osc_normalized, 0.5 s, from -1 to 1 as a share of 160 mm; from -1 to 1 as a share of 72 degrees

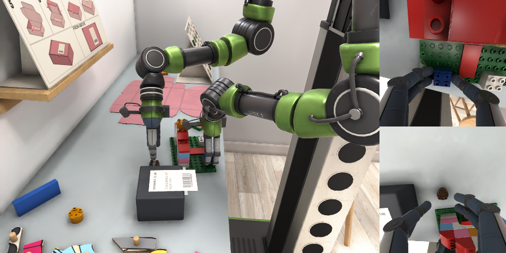R 381 49 825, 0 0 -100, 15 -99 0, 43, tips 0 -31 145, 12 30 147, -12 30 147. L 219 2 777, 0 2 -100, 18 -98 -2, 34, tips 0 24 144, 12 -26 147, -12 -28 147. Base. Camera 254 698 1281, 3 -86 -50, -100 -6 3

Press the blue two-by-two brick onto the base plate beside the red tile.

[0.000, 0.000, 0.000, 0.000, 0.000, 0.000, 0.31, 0.000, 0.000, 0.000, 0.000, 0.000, 0.000, 0.000, 0.000, 0.000, -0.002, 0.008, 0.009, -0.007, -0.002, 0.002, 0.49, 0.000, -0.007, -0.006, 0.000, -0.006, -0.001, 0.000, 0.008, -0.001, 0.000, 0.000, 0.000]
